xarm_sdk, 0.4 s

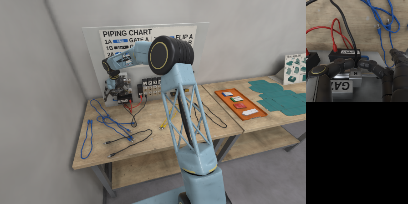R 850 214 158, 21 1 -98, 7 100 3, 6, tips 0 -18 159, 30 95 176, 0 11 161, -30 94 177. Base. Head -16 40. Camera 21 180 750, 74 -21 -64, -28 -96 0
arm.set_servo_cartesian([850.3, 214.3, 158.1, 178.5, 11.9, 175.9])
arm.set_gripper_position(33)
arm.move_thumb(0.0, -17.9, 159.0)
arm.move_index(30.3, 95.3, 176.1)
arm.move_middle(0.0, 11.3, 161.0)
arm.move_ring(-30.3, 94.2, 176.6)
base.move(0.0, 0.0, 0.0)
head.move(-16.1, 40.0)

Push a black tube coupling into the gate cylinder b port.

arm.set_servo_cartesian([856.8, 214.3, 158.3, 178.5, 12.0, 175.9])
arm.set_gripper_position(0)
arm.move_thumb(0.0, -2.9, 150.0)
arm.move_index(30.3, 95.0, 176.2)
arm.move_middle(0.0, -10.8, 147.0)
arm.move_ring(-30.3, 94.1, 176.7)
base.move(0.3, 0.0, 0.0)
